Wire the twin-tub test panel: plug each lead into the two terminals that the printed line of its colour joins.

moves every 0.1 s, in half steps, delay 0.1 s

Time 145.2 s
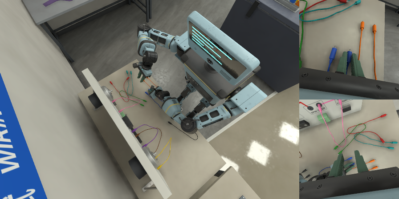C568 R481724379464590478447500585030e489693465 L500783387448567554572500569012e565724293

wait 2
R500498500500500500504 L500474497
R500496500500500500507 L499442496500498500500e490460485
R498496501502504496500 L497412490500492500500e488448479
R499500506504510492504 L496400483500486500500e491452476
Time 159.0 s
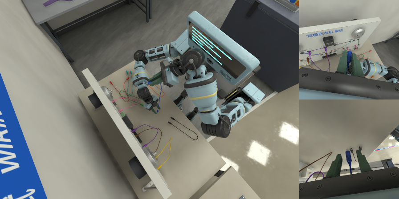C568 R516763330548579462562500579024e483721427 L501642327426567492489500599012e574651280

hold
hold
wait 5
R503502500
hold
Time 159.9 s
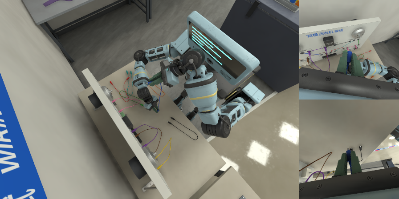C568 R516763330548579462562500579011e483721427 L501642327426567492489500599012e574651280

hold
hold
R495478504 L507522484
R492456509501498502500 L516546463500498500500e514532455
R496448517507490512500 L520564442500490500500e526538440
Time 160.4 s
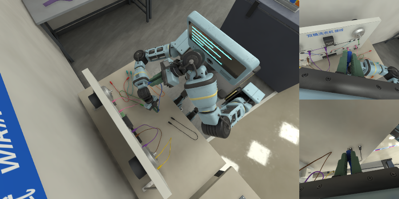C568 R516761330548579462562500579011e483720428 L502643326426567491489500599012e574653278

R502448524515478521500 L521572431500482500500e542528435
R502452524517472527500 L523574427500478500500e546524439
R501458523518468532500 L523574424502476499500
R496464514518466534500 L521570428502476499500
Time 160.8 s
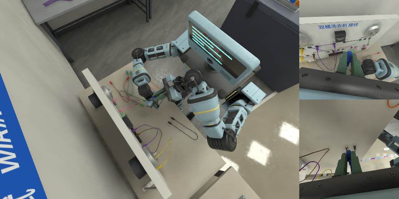C568 R515750335541588475550501586012e480711423 L506659311427566483477500597012e582660264

R491470505516466536500 L521568428499476498500
R486476496513466538500 L523566430499476498500
R483482488510466538500 L526564434500478500500
R481486480508466538500e506458444 L526562437500480500500
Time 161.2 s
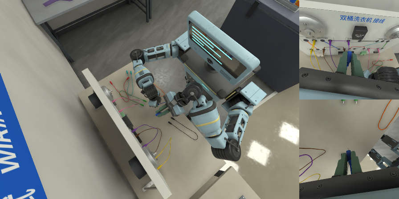C568 R513743336519598495526500597012e479701411 L511674295432567470460500592012e589669255

R479490471505466540500 L526560437500480500500
R478494464502466540500 L527558442500482500500
R476498455500466538500 L527558444500484500500
R476500445496466539500 L527556444500486500500e547530475
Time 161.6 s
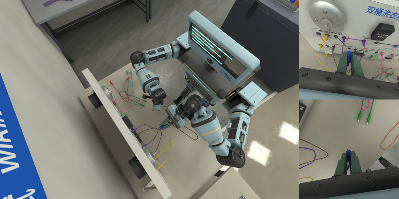C568 R509741330490599500500500600012e480693399 L517688282437567460447500585012e597678248

R478504435493466539500 L527556444500490500500e551528477
R480508428491468536500 L525554448502494499500
R481510423488468536500 L523552450
R481514417487468534500e521492457 L520548452500500500500
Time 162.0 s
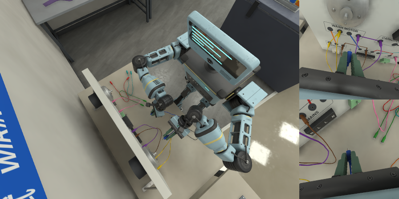C568 R504742316462592490474500597012e485690387 L523700270441567456440500580012e608685242

R483518410484466534500 L519548454
R482518406483468532500 L515544452
R481518404483470530500 L508538452
R474520408485476523500e525514467 L493534451
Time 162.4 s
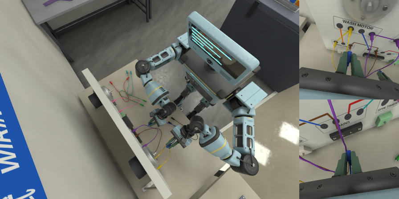C568 R499745297444577470452500588012e490690378 L527711259441567455440500580012e620692239

R466520417489482515500e521514472 L481528448
R463516440492490506500e514514483 L475518456
R468512464e508512491 L474510472
R479500484 L483498488
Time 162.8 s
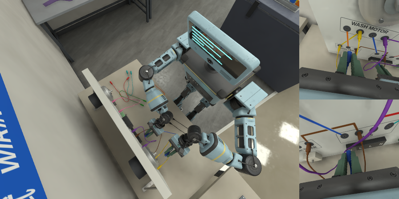C568 R493749279440567456440499580012e494693371 L524717248441567456440500580012e624695239

L495500497
hold
hold
hold
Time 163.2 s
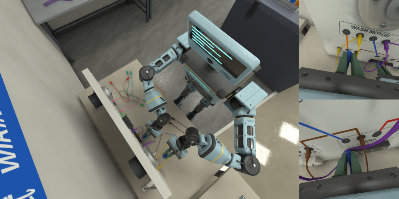C568 R490749277440567455440500580012e495693371 L522717247441567455440500580012e623695239

R500502500
hold
hold
hold
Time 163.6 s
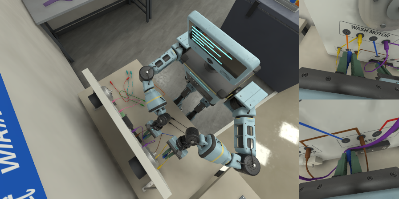C568 R490750277440567455440500580012e495694371 L522717247441567455440500580012e623695239

hold
hold
hold
hold
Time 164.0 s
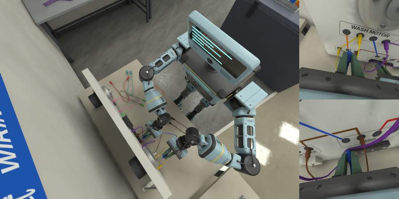C568 R490750277440567455440500580012e495694371 L522717247441567455440500580012e623695239

hold
hold
R488500489498500504500
R478500477495500507500
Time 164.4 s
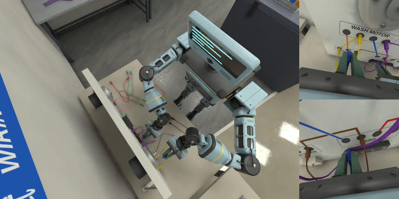C568 R490750277440567455440500580012e495694371 L522717247441567455440500580012e623695239

R479502478
R483500486
R485498489
R485498489
